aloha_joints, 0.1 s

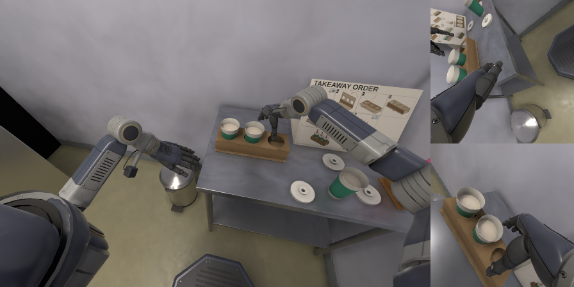R joints 27 77 -81 71 64 -58 17, 636 -81 160, 0 0 -100, 89 47 0, 96, tips 15 -11 123, 20 104 125, 4 106 125, -13 103 122, -27 99 105. L joints 76 47 -77 109 67 -90 -56, 405 252 101, 11 22 -97, -25 95 18, 29, tips 56 -104 74, 27 -143 97, 5 -153 101, -18 -145 97, -40 -123 85. Torso joints 592. Base. Camera 109 18 649, 63 14 -77, 21 -98 0
[1.329, 0.812, -1.350, 1.902, 1.165, -1.567, -0.977, 0.31, 0.056, -0.104, 0.074, 0.027, -0.143, 0.097, 0.005, -0.153, 0.101, -0.018, -0.145, 0.097, -0.040, -0.123, 0.085, 0.480, 1.343, -1.411, 1.241, 1.123, -1.016, 0.293, 1.00, 0.015, -0.011, 0.123, 0.020, 0.104, 0.125, 0.004, 0.106, 0.125, -0.013, 0.103, 0.122, -0.027, 0.099, 0.105, 0.592, 0.000, 0.000, 0.000]

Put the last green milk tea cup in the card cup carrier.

[1.328, 0.813, -1.349, 1.902, 1.166, -1.567, -0.977, 0.31, 0.056, -0.104, 0.074, 0.027, -0.143, 0.098, 0.005, -0.153, 0.102, -0.017, -0.145, 0.097, -0.040, -0.123, 0.085, 0.637, 1.327, -1.431, 1.387, 1.089, -1.044, 0.353, 1.00, 0.015, -0.013, 0.123, 0.020, 0.107, 0.124, 0.004, 0.107, 0.125, -0.013, 0.106, 0.122, -0.028, 0.103, 0.102, 0.591, 0.000, 0.000, 0.000]
